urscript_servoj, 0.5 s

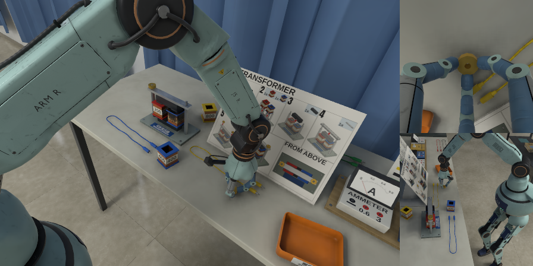R joints 41 45 96 9 34 -37, 382 -354 825, 0 0 -100, 98 -19 0, 22, tips 0 -20 146, 20 13 147, -11 8 144. Torso joints 288. Base. Camera -102 -390 1423, 73 24 -63, 36 -93 5
servoj([0.7152, 0.7907, 1.6694, 0.1506, 0.5914, -0.6505])
rq_move(216)
set_thumb([0.000, -0.020, 0.146])
set_index([0.020, 0.013, 0.147])
set_middle([-0.011, 0.008, 0.144])
set_torso([0.288])
set_base([0.000, 0.000, 0.0000])

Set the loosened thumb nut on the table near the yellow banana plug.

servoj([0.7183, 0.8142, 1.6620, 0.1604, 0.5773, -0.6550])
rq_move(242)
set_thumb([0.001, -0.006, 0.139])
set_index([0.002, -0.004, 0.135])
set_middle([-0.006, 0.008, 0.143])
set_base([0.000, 0.000, -0.0001])
